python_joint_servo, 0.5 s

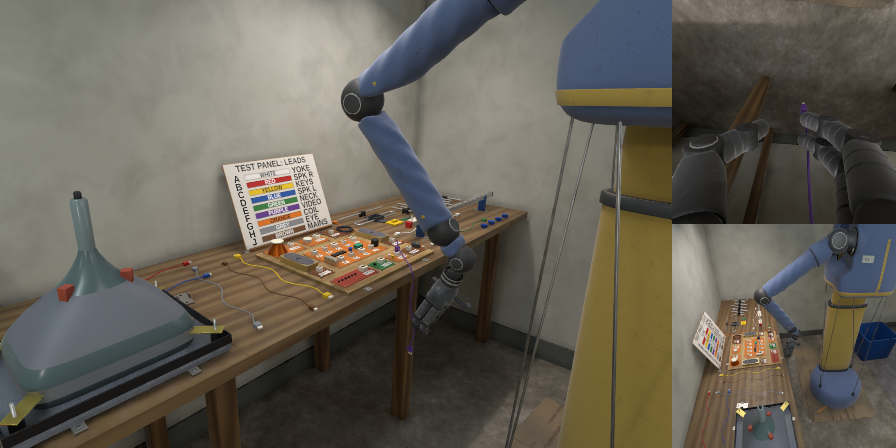R joints 19 59 -124 99 6 -60 98, 2 -547 555, -1 -38 -92, 99 10 -5, 39, tips 0 -32 176, 15 30 178, -15 30 178. Torso joints 922. Base. Camera 960 194 1232, -59 -75 -29, -78 62 0
arm.servo_j([0.331, 1.033, -2.158, 1.721, 0.099, -1.044, 1.709])
arm.gripper.move(0.039)
arm.move_thumb(0.000, -0.032, 0.176)
arm.move_index(0.015, 0.030, 0.178)
arm.move_middle(-0.015, 0.030, 0.178)
torso.move(0.922)
base.move(0.000, 0.000, 0.000)

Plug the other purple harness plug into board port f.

arm.servo_j([0.318, 1.000, -2.164, 1.637, 0.108, -1.023, 1.102])
arm.move_middle(-0.015, 0.031, 0.178)
